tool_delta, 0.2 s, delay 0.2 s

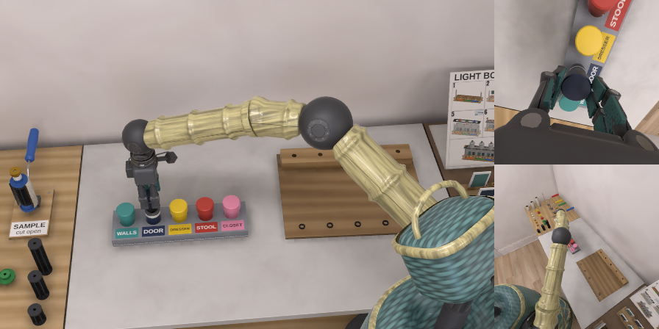R -269 1415 1142, 0 100 1, 8 1 -100, 48. Base. Camera 1551, 0 75 66, 100 0 0

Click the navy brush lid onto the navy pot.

R501500531500500500492 B500500500
